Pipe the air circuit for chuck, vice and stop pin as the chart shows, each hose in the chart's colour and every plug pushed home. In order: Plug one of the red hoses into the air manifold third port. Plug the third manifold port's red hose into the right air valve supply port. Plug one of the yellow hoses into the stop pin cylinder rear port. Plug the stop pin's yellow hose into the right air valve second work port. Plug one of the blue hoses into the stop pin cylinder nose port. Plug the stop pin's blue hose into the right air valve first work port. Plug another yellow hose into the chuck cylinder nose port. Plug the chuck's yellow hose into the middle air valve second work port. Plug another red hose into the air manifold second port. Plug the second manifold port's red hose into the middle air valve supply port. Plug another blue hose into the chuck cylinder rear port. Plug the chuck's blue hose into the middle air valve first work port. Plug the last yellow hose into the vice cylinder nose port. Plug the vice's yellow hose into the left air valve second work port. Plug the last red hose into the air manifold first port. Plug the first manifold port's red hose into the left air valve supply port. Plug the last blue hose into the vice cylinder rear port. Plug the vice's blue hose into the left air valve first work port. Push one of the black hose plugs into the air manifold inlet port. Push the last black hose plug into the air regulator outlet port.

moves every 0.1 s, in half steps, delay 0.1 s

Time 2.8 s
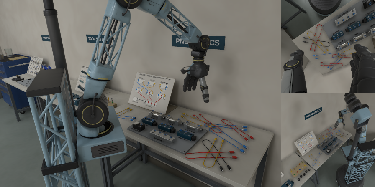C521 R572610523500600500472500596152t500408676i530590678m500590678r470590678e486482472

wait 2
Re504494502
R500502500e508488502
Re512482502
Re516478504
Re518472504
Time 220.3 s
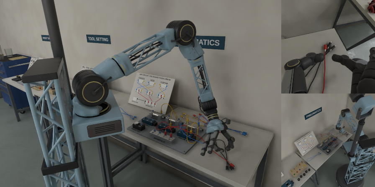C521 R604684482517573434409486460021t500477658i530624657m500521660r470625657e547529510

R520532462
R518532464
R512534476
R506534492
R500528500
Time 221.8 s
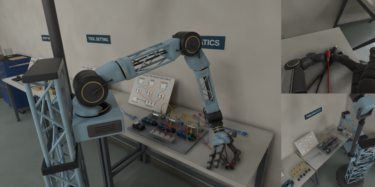C521 R608696474518573434409486460020t500477657i530624657m500521660r470625657e552539507

R498506500
Rt500498501
hold
hold
Rt500502501m500497500
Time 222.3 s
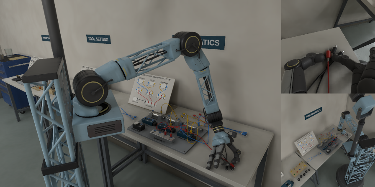C521 R608696474518573434409486460020t500477657i530624657m500521660r470625657e552539507

Rt500504501m500495500
hold
R498506498t500504501m500495500
Rt500503501m500495500
Rm500495500
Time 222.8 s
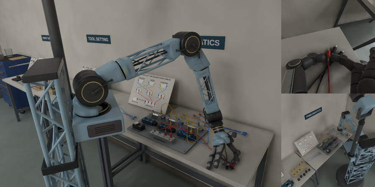C521 R609696475518573434409486460011t500482657i530624657m500516660r470625657e552540508

Rt500503501m500495500
Rt500498501m500499500
Rt500502499i500498502m500494497r500497502
Rt500503498i500496504m500493496r500495504
R498502500i500495504m500492496r500493506
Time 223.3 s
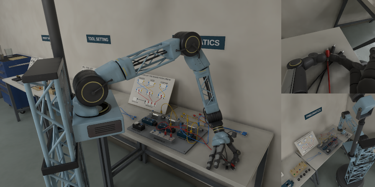C521 R609696475518573434409486460006t500483657i530624657m500512660r470623658e552540508

R498494500t500504498i500493506m500492496r500494505
R498486500t500505498i500493506m500491496r500494505
R500478498i500493505m500491495r500494505e492482504
R500468498t500506498i500494504m500490495r500493505
R500458500t500507497i500494504m500489494r500493505
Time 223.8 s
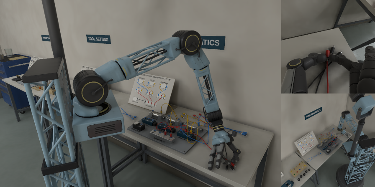C521 R608694474518573434409486460006t500483658i530614666m500512660r470615665e551536508

R500446500i500492505m500488494r500494504
R498440498t500507496i500492505r500493505
R500450500i500492505r500493504
R500474500i500492505m500488493
R500494500t500508495i500493504m500487492r500498501
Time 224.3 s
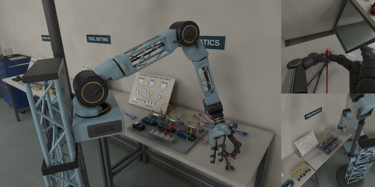C521 R608681474518573434409486460005t500483658i530604672m500512660r470604672e548526505

Rt500507496m500488493r500497502
Rr500496502
R500494500498498500500i500498500r500497501
R498466502496486504500
R494432506494472508500i500498501r500498501
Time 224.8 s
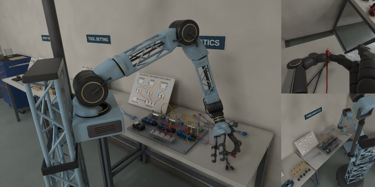C521 R608680474518572434410485459005t500483658i530597676m500512660r470599675e547524506

R490414508490462512500t500508495i500498501m500487492r500496502
R488416508488462512500t500510495m500485491
R490422508486464512500t500511494m500482489
R490420510486464512500t500512493m500480487e452432508
R490420510486462510500t500514492m500478486r500499500
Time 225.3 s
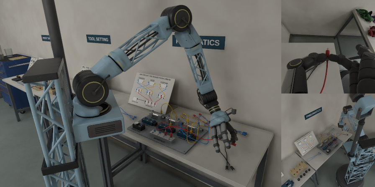C521 R606660477532569435429473435005t500483658i530595676m500512660r470596676e536505507

R488420510486462510500t500515491i500501500m500477485
R486422514486464510500m500476484
R482424518484464510500
R478432524484464510500t500516490m500475483
R474440530482464510500
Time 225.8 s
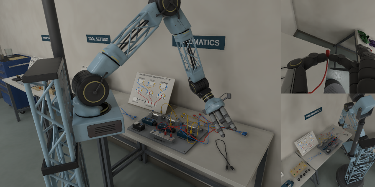C521 R603640480547565441457458420005t500483658i530596676m500512661r470595676e522489506

R470448534482466510500
R466454540482466512500
R464462542484466512500
R464466544484464512500
R462474544482464510500
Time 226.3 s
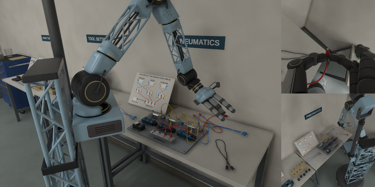C521 R595628490559562448487444418005t500483658i530596676m500512661r470595676e510479506

R462478548482466510500
R462482548480466510500
R462484548480466512500
R460486546480466512500
R460488548482466510500
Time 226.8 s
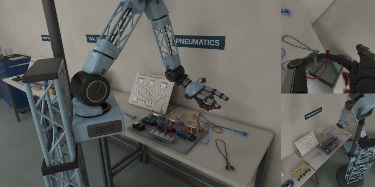C521 R586623502568560457517431430005t500483658i530596676m500512661r470595676e501473508

R460492548482466510500
R460492548480464510500
R462494546480466510500
R460496548480466508500
R462498548480466508500
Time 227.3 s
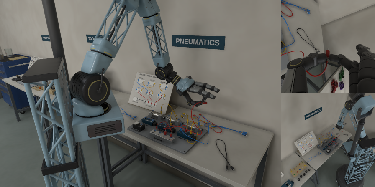C521 R576621515574560469542423452005t500483658i530596676m500512661r470595676e494470510

R460498548478464508500
R462498546478466508500
R462500548480466506500
R462502548480466506500
R460504548478466506500
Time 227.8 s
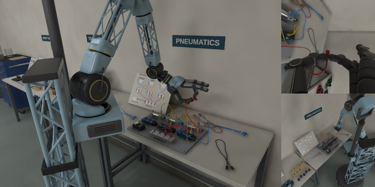C521 R566620527578560481557420482005t500483658i530596676m500512661r470595676e488469513

R460502548478466506500
R460504550478466506500
R462506548478466506500
R462508548478466504500
R462510548478466504500
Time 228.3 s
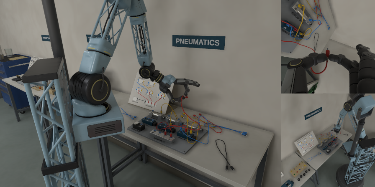C521 R557621540579561493562423516005t500483658i530596676m500512661r470595676e483469516

R462510548478466504500
R462512548476466502500
R462516546476466502500
R464520546476466502500
R466522544476466502500
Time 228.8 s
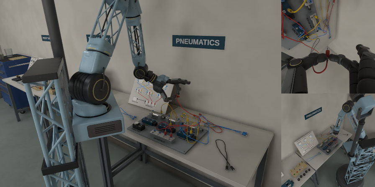C521 R547625552578563503553431549005t500483658i530596676m500512661r470595676e480470522

R466526542476468502500
R468532542474468502500
R470538538474468502500
R474544534474468502500
R478550526472470504500
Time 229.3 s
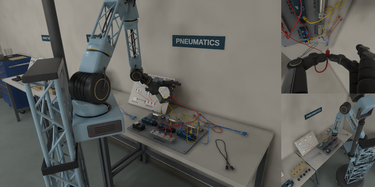C521 R539633563575565511536446576005t500483658i530596676m500512661r470595676e478476531

R484556522470472504500
R488560518470472504500
R490564514470472502500
R492564512470472502500
R492564510470472504500
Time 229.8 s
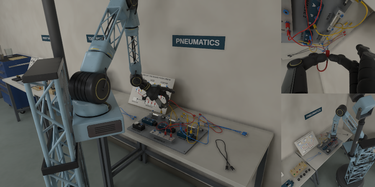C521 R535648568570570511516470594005t500483658i530596676m500512661r470595676e480487543

R492564510470472504500
R494566508472472504500
R496570506472476504500
R496572506476480506500
R496566504484486504500
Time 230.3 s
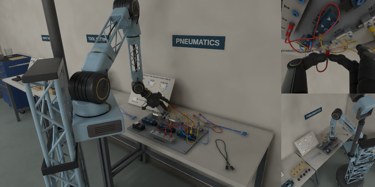C521 R534665570566575508494495600005t500483658i530596676m500512661r470595676e480500555

R498554502
R500530500
Rt500513492i500498500m500479486r500498501
R500500498t500509495i500497501m500484491r500496502
Rt500507496m500487493r500497501
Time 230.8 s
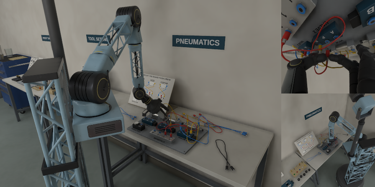C521 R533674571564576507489500599005t500483658i530594677m500512661r470594676e482506559

R500500500r500499500
R498500500m500487492r500501499
R496506498i500501499r500502499
R496514496
R494518496
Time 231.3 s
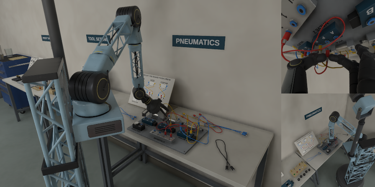C521 R533675571564576507489499599005t500483658i530593677m500512661r470593677e482508559

R494516496
R496514496
R498512498
R500510500
R498508500
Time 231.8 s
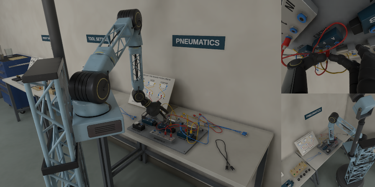C521 R532679570564576507489499599005t500483658i530594676m500512661r470593677e483511561

R496508500
R494508500t500509495i500501500m500486492r500501500
R496508502t500511494m500484490
R498510500t500512493m500481488
R498512500t500513492m500479487
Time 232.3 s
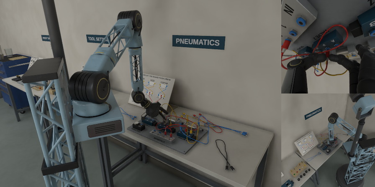C521 R531681570564576507489499599005t500483658i530595676m500512661r470594676e483512562

R500516500t500515491m500477485
R500518502t500516490m500475483
R500516502
R498512502500500502500
hold
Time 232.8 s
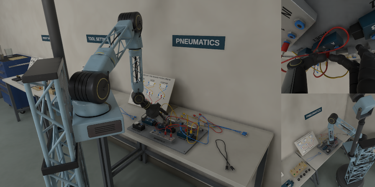C521 R531682570565576507489499599005t500483658i530595676m500512661r470594676e484514563

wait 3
R500510500
R500512500
hold
hold
R500506500
R500502500
R500500500
